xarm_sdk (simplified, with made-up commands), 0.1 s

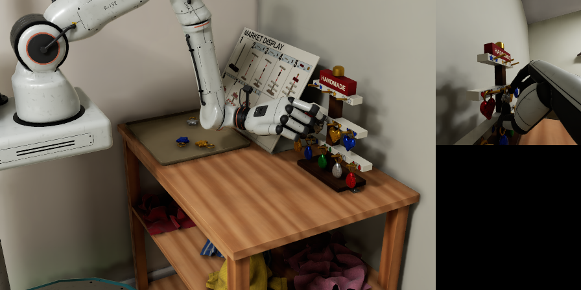R 716 -223 134, 77 -46 -44, -5 -73 68, 17, tips 25 40 154, 25 92 157, 9 63 91, -15 60 82, -31 59 74. Camera -146 -1335 726, 41 81 -42, 89 -45 -1
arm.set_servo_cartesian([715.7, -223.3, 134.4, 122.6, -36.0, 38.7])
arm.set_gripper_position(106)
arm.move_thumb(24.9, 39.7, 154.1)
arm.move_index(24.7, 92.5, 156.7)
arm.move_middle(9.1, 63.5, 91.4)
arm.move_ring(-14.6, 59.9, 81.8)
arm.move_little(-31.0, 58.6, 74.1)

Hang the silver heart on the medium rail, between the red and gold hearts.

arm.set_servo_cartesian([715.5, -223.5, 133.3, 122.7, -35.9, 38.7])
arm.move_thumb(24.9, 38.7, 154.1)
arm.move_index(24.7, 93.5, 156.7)
arm.move_middle(9.1, 62.7, 91.9)
arm.move_ring(-14.8, 60.2, 81.7)
arm.move_little(-30.4, 58.6, 74.0)
